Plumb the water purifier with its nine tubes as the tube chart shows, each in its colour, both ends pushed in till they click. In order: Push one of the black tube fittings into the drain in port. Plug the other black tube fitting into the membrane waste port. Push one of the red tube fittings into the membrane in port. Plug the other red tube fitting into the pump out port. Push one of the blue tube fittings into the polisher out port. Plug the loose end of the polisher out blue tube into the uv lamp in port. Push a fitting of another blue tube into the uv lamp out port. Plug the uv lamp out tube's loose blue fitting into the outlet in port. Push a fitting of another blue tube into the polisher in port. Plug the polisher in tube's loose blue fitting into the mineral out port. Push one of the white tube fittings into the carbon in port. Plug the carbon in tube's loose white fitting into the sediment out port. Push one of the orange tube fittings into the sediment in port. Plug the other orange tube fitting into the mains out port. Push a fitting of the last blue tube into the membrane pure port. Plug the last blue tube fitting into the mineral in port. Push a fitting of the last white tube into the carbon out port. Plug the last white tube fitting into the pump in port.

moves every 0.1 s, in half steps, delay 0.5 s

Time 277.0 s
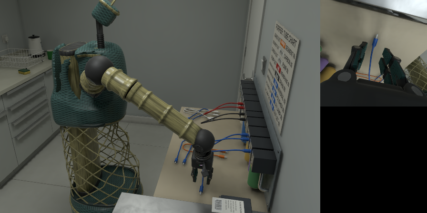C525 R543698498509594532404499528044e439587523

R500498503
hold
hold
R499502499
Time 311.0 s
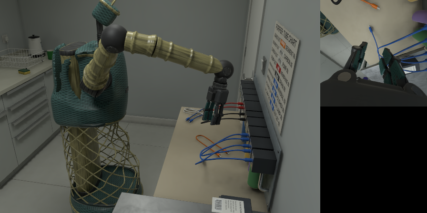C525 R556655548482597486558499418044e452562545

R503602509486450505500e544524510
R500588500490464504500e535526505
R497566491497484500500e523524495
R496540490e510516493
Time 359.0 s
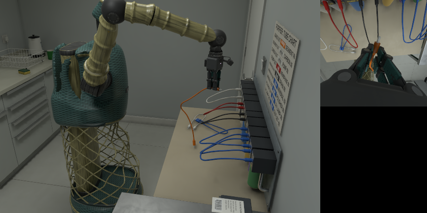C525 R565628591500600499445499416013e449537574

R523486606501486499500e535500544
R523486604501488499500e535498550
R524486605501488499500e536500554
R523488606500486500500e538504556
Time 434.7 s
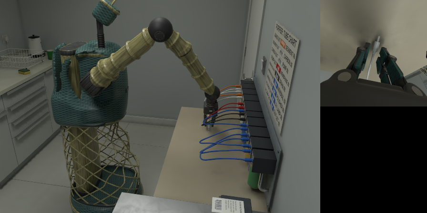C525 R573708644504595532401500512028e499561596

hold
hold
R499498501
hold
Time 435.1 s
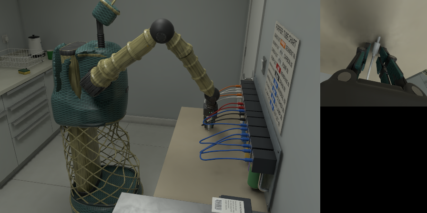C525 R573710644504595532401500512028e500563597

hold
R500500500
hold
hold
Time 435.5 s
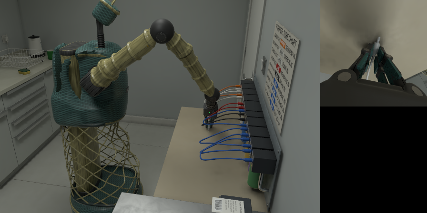C525 R573711644504595532401500512013e500563597

R500476500
R500450500499496499500
R497428500494480500500e469462508
R497418500487462501500e470460518
R501410499483452500500e469458525
R500404500482448498500e466456525
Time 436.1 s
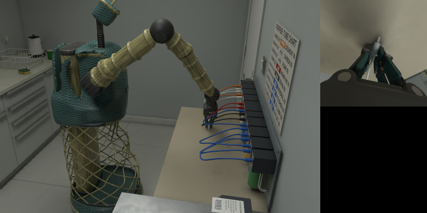C525 R573709644504595532401500512013e499561597

R499400499482448498500e463458522
R499400499482446496500e462460521
R501402499483446494500e459462515
R503404500485448493500e459464509
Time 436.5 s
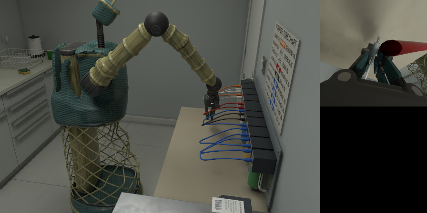C525 R573691644498597524401501488013e492552600

R509412497485448490500e465472501
R520424492486448489500e473482495
R538442485489448489500
R557460481490448487500
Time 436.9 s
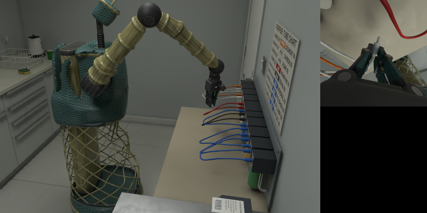C525 R573672643495599511411501454013e485545603

R574478475490448484500
R580496473493450484500
R571516475495458486500e534538469
R560532481496470490500e536538476
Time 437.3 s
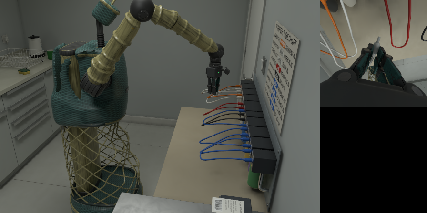C525 R576654642501600500436500423013e477539603

R543546489499486493500e535534491
R530554493500496497500
R518554496
R514544497
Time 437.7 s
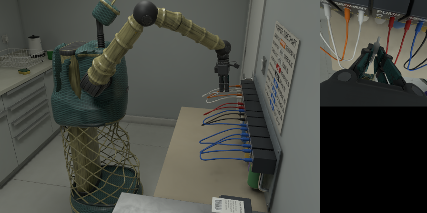C525 R594651636514599496473500404013e483546597

R507526499
hold
hold
hold
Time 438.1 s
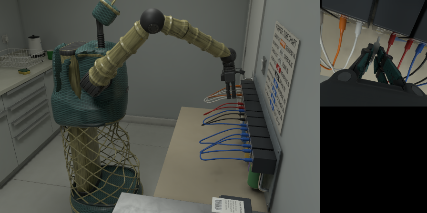C525 R601661634516599496480500402013e489551596

hold
R506502500
R508502500
R510502499
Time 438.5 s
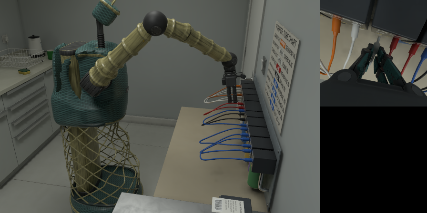C525 R602665633517599496479500402013e492554597

R511500497
R513498499
R513498499
R520500497
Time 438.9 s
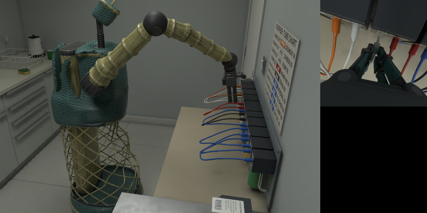C525 R603665633516599497479500402013e492554597

R524500496
R531500495
R535502493e517520497
R535502493
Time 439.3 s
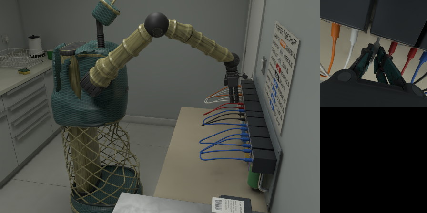C525 R605666633516599497479500402013e494556597

R524502496
R510502499
R496502501
R493502501
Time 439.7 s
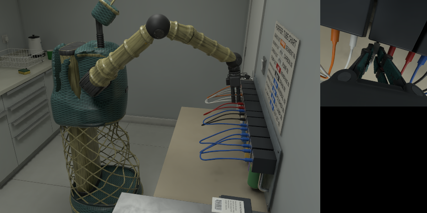C525 R608665632515599497479500402013e496558598

hold
R494500503
hold
R499498501
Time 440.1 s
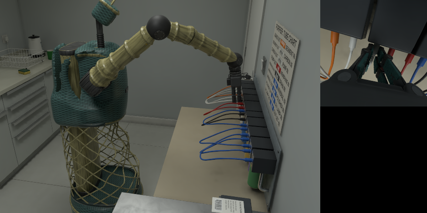C525 R608666632516599497480500402013e496558597

hold
hold
hold
R499498501
hold
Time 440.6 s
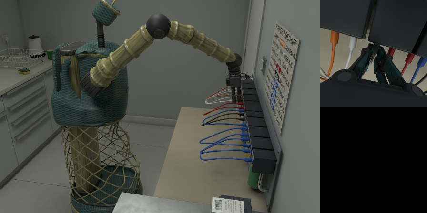C525 R608666632517599497479500402013e495557597

hold
hold
R499498501500500500516
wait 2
R500500500
hold
R494484500
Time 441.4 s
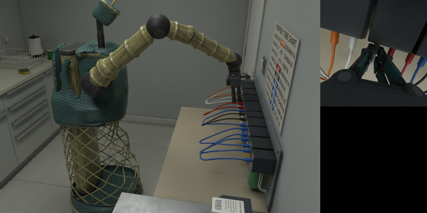C525 R608666632516599497479500402013e496557597

R486458503
R470434507
R455420511501500501531
R436426515501500504500e444454488
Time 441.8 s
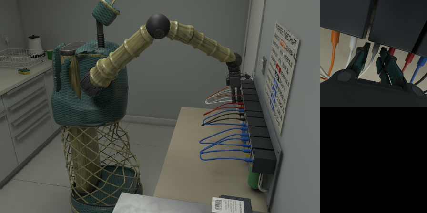C525 R608666632516599497479500402029e495557597

R421444516501500507500e439458484
R411456517500500508500e439458484
R406462519501500510520e438460485
R405462520503500509500e435462485
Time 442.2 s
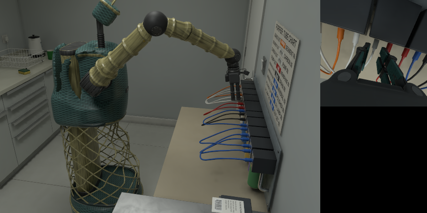C525 R603655633516599497480500402029e488550597

R405464520503500509500e435466485
R405464520501500510500e438470485
R405464520501500510500e437472484
R406466519501500510500e435474485
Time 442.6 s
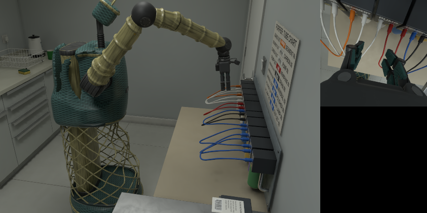C525 R586643637512599497480500402063e474540594

R406466519501500510500e437478486
R419470517503500509500
R438476513501500507500
R463488508
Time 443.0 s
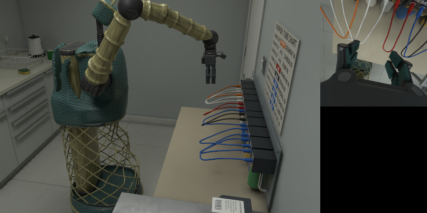C525 R568636640508600498480500402080e463534591

R484496504
hold
hold
hold
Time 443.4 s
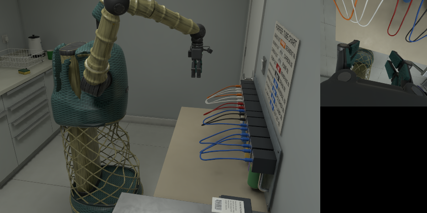C525 R546628645502600500480500402080e446528588

hold
hold
hold
hold
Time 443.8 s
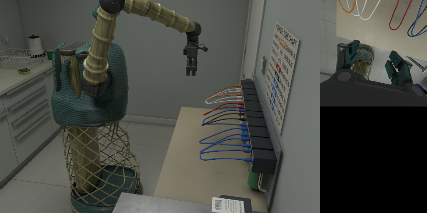C525 R543627645501600500480500402080e445528588

hold
hold
hold
hold
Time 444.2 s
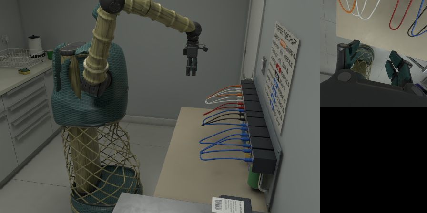C525 R543627645500600500480500402080e445528588

hold
hold
hold
hold
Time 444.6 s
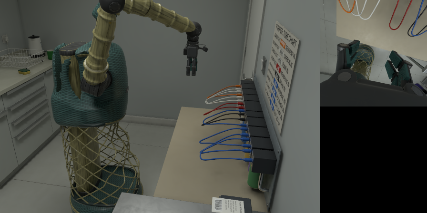C525 R543627645500600500480500402080e445528588

done
